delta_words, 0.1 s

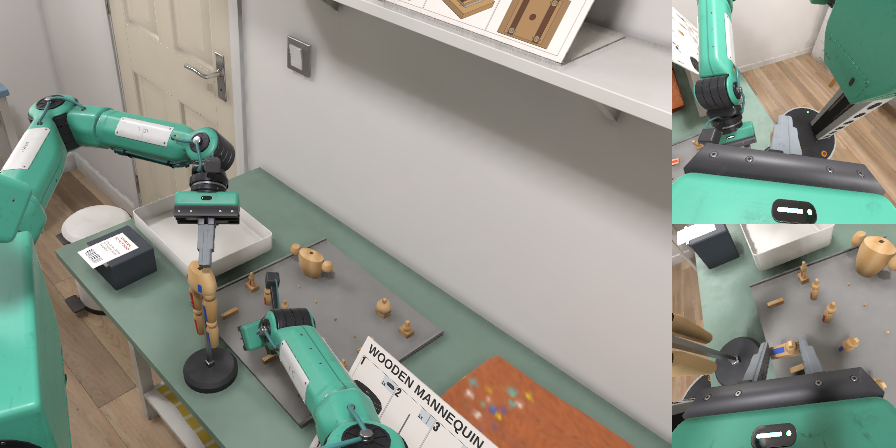R -112 929 881, -34 69 64, 88 0 47, 42. L -193 706 831, 4 57 -82, -100 0 -5, 0. Base. Camera 1795, 3 60 80, 100 -5 0

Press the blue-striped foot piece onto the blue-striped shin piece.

R left 18 down 2 near 54 ccw 7 close 10 L right 0 tipaway 0 B500500500
